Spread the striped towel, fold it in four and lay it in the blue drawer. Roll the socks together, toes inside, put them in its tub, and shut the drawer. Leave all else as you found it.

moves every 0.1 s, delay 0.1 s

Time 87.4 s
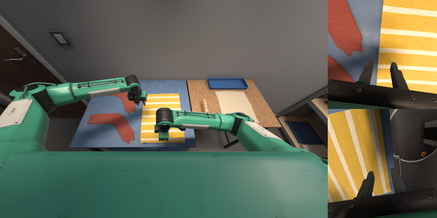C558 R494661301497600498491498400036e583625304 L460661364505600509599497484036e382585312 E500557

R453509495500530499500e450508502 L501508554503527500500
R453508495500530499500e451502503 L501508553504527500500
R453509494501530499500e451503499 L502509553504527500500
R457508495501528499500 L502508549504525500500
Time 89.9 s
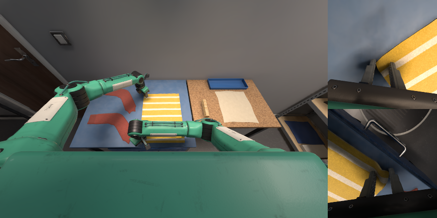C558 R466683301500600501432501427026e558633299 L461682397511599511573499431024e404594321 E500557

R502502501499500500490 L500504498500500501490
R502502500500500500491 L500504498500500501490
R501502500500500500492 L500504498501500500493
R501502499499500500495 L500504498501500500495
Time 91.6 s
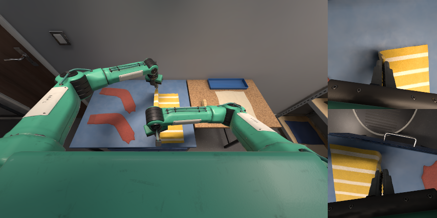C558 R496656303499600501403500474004e589613312 L491655396509597523598495479003e416583328 E500557

R545513500500523499500e548504477 L547512500504478498500
R543520500500521499500e545504473 L545518501505479498500
R538524500500519500500e541504472 L540523500505481498500
R533525500500517500500 L534524500504483499500
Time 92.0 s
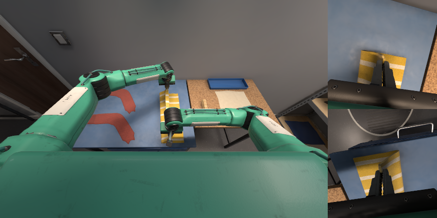C558 R514662303500600500400500506004e608615301 L510661397503595530599493511003e436589329 E500557

R525526499500514500500 L525525500503486499500
R518526500500512500500 L518525500503489499500
R513526500500510500500 L513525500503491499500
R510524499500509500515 L511523500503492499515
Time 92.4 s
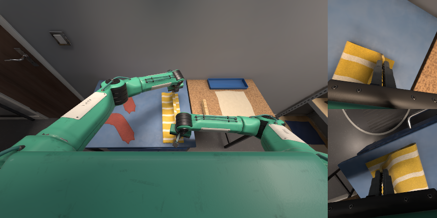C558 R525674304500600500403500526004e616617292 L520673397498594534595492529003e451595325 E500557

R508514497500505500514 L508513501502495500500
R505503497500502500527 L506503502501498500525
R504498496 L505498502
R506497494 L505496504
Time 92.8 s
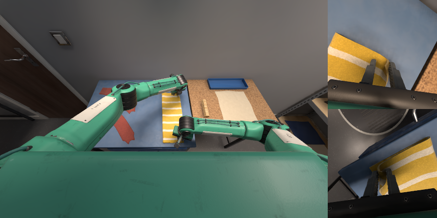C558 R528679303500600500405500532035e619618289 L524678398496593535593491535037e457597323 E500557

R515490489 L514489511
R523480484e524484491 L522479516
R519467487e520481498 L518466510
R508457494e509483507 L507455503
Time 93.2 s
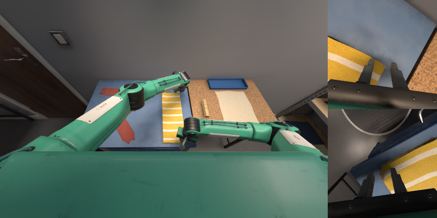C558 R535673298500600500405500532036e627612286 L531672403496594535593491535037e469592322 E500557

R499453499e502485512 L498451501
R498455499e500486513 L497454500
R500472499 L499472498
hold
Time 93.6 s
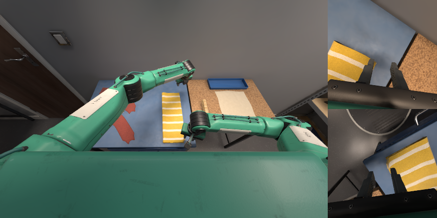C558 R537654297500600500405500532036e628607290 L532653404496593536593490535037e463584327 E500557

R500499499
L499499499
hold
hold
